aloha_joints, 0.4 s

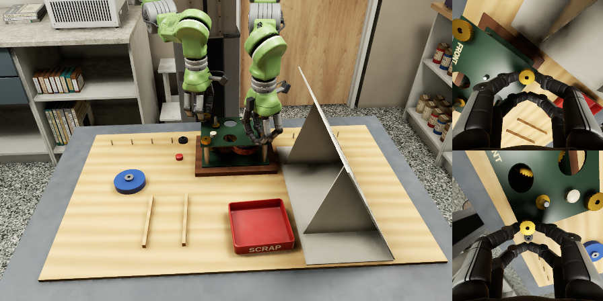R joints -17 -16 78 46 52 -138 95, 485 -72 121, 0 0 -100, 90 -43 -1, 19, tips 18 -17 146, 18 18 146, -18 6 142, -18 -6 142. L joints -12 33 27 45 49 -133 -89, 628 77 121, 0 0 -100, 87 50 0, 19, tips 18 16 146, 18 -19 146, -18 -5 142, -18 5 142. Torso joints 799. Base. Camera 1405 -113 698, -78 10 -61, 14 99 -2
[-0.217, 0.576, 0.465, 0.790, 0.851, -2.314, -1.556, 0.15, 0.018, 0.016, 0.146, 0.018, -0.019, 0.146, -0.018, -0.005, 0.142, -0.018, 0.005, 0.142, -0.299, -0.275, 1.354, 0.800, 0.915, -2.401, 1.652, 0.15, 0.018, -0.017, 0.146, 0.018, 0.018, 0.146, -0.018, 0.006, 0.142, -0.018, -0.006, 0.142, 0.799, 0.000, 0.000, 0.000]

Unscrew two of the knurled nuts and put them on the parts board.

[-0.216, 0.573, 0.490, 0.785, 0.871, -2.344, -1.536, 0.03, 0.018, -0.006, 0.135, 0.018, 0.013, 0.130, -0.018, 0.013, 0.131, -0.018, -0.013, 0.131, -0.299, -0.277, 1.384, 0.786, 0.933, -2.425, 1.670, 0.03, 0.018, 0.006, 0.135, 0.018, -0.013, 0.130, -0.018, -0.013, 0.131, -0.018, 0.012, 0.131, 0.799, 0.000, 0.000, 0.000]
